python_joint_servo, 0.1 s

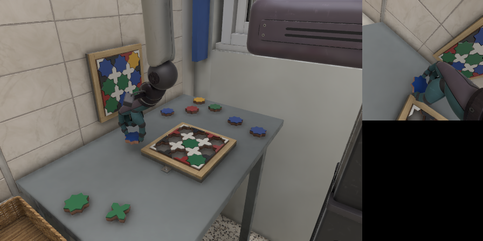R joints -16 78 1 104 12 -40 -1, 489 114 65, 0 -1 -100, 100 7 0, 27, tips 15 17 124, 15 74 125, 6 43 67, -10 40 59, -21 40 53. Torso joints 975. Base. Camera -7 540 449, 52 -71 -47, -81 -59 -1
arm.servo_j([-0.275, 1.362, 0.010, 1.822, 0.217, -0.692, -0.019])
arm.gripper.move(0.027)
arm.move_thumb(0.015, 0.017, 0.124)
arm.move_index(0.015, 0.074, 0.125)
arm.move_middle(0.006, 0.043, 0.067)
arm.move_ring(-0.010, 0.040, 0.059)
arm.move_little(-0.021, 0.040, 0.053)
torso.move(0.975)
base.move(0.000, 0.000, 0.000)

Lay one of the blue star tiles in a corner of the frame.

arm.servo_j([-0.135, 1.384, -0.016, 1.970, -0.152, -0.859, -0.015])
arm.gripper.move(0.012)
arm.move_thumb(0.016, 0.032, 0.122)
arm.move_index(0.017, 0.059, 0.122)
arm.move_middle(0.006, 0.043, 0.065)
arm.move_ring(-0.010, 0.041, 0.057)
arm.move_little(-0.021, 0.041, 0.052)
